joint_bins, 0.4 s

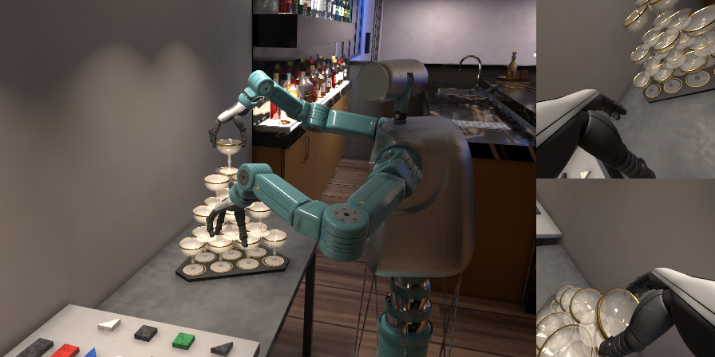R joints 104 4 -59 65 55 -92 37, 621 2 428, 0 1 -100, 96 26 0, 80, tips 15 0 124, 21 95 126, 4 95 125. L joints 59 74 -44 115 74 -66 15, 496 330 252, 0 1 -100, -92 39 1, 96, tips 15 9 124, 21 -102 126, 4 -103 125. Torso joints 269. Base. Camera 81 1377 783, 27 -91 -31, -96 -28 1

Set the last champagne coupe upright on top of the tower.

123 130 122 133 128 132 131 174 127 126 128 128 130 128 128 129 128 127 128 127 128 127 129 128 255 128 128 128 128 128 128 128 128 128 129 128 128 128
